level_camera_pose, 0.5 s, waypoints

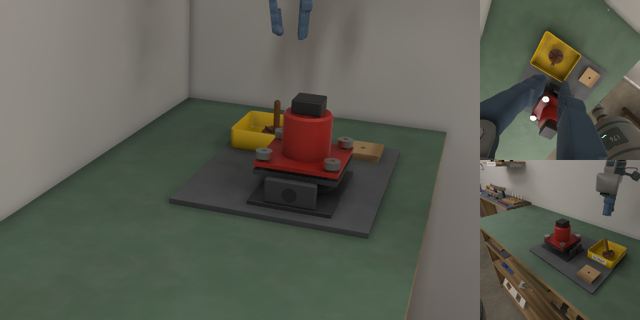R 115 252 1308, 0 100 0, 100 0 -5, 25. Camera 488, 1 36 93, 100 -4 0
R529563577500600500600500495025

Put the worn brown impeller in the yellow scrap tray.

R546552563500600500600500495090
